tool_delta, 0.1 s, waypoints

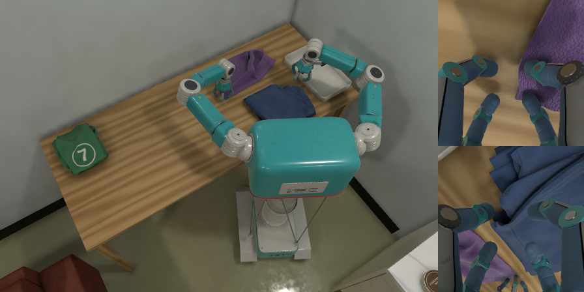R 405 1402 1153, -10 99 10, -68 0 -74, 46, tips 0 -29 123, 30 0 123, 0 30 123, -29 0 123. L 16 1554 1139, -8 99 -7, 7 8 99, 38, tips 0 26 123, 26 0 123, 0 -26 123, -26 0 123. Base. Camera 2351, 0 88 47, 100 0 0

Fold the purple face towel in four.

R500500500500500500501t500500500i500500500m500500500r500500500 L501499500501500500501t500500500i500500500m500500500r500500500 B499500500
